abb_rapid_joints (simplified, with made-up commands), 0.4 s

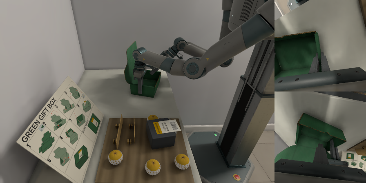R joints -9 -3 -8 124 -4 -73 5, 527 -166 121, 67 7 -74, -3 100 6, 0. L joints 38 -10 -42 58 17 -94 23, 609 -70 36, 0 0 -100, 31 95 0, 8. Torso joints 927. Base. Camera 635 897 689, 0 -83 -56, -100 1 -1
T_ROB_R: MoveAbsJ [-8.9,-2.8,-7.6,124.4,-4.0,-73.1,4.7], v10, fine, tool0;
T_ROB_R: g_MoveTo 0.0;
T_ROB_L: MoveAbsJ [37.8,-10.3,-41.6,58.0,17.5,-93.5,22.6], v10, fine, tool0;
T_ROB_L: g_MoveTo 8.2;
Set_torso [926.9];
Set_base [0.0,0.0,0.0];

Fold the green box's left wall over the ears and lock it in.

T_ROB_R: MoveAbsJ [-9.7,-4.6,-16.8,117.2,-5.4,-56.5,1.4], v300, fine, tool0;
T_ROB_L: MoveAbsJ [37.8,-10.4,-41.5,57.6,17.5,-92.8,22.4], v10, fine, tool0;
T_ROB_L: g_MoveTo 6.7;
Set_base [0.0,-0.1,0.0];
